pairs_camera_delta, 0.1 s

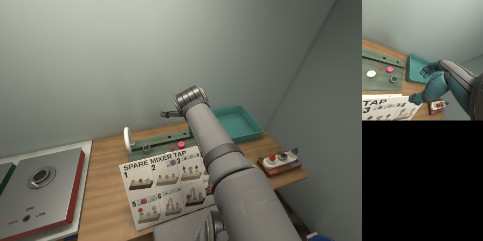R 47 23 557, 1 73 68, 32 -65 69, 56, tips 12 5 104, 20 74 105, 6 74 105. Base. Camera 759, 0 -73 -68

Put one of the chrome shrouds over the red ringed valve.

position x=-57 y=+21 z=+30 rotation rx=-0.4 ry=-14.6 rz=-12.9 thumb thumb_x=+0 thumb_y=+1 thumb_z=+0 index index_x=+0 index_y=+0 index_z=+0 middle middle_x=+0 middle_y=+0 middle_z=+0 | base forward=+0 left=+0 turn_left=+0.0
